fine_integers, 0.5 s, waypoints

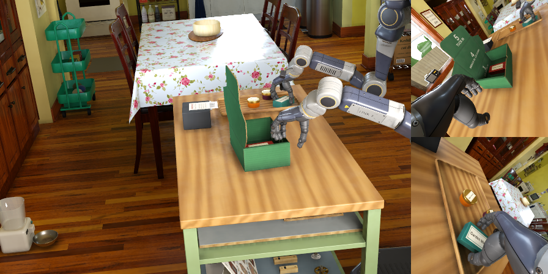R 465 -421 32, -10 -10 -99, 69 -72 0, 65, tips 15 7 125, 24 87 126, 7 86 125, -10 40 66, -22 39 60. L 537 246 152, 11 -13 -99, -66 73 -17, 52, tips 15 -13 125, 21 -80 125, 4 -80 125, -13 -81 122, -28 -82 109. Base. Camera 778 1797 866, 1 -91 -40, -100 2 -7
46512,-42135,3245,28563,11440,-2089,6464,1451,697,12460,2420,8678,12552,666,8644,12528,-1008,4019,6566,-2164,3921,5952,53744,24643,15194,-11030,28685,-2475,5180,1483,-1341,12452,2121,-7996,12513,404,-8046,12523,-1263,-8129,12163,-2762,-8235,10912,0,0,0

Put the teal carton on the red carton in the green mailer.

46506,-42132,3258,28565,11442,-2088,3124,1457,1780,12470,2349,7323,12563,666,7357,12546,-1011,4044,6572,-2115,3903,5955,53721,24650,15206,-11031,28686,-2470,5220,1476,-1330,12450,2118,-8003,12511,408,-8026,12519,-1267,-8109,12161,-2757,-8242,10909,6,-11,-4
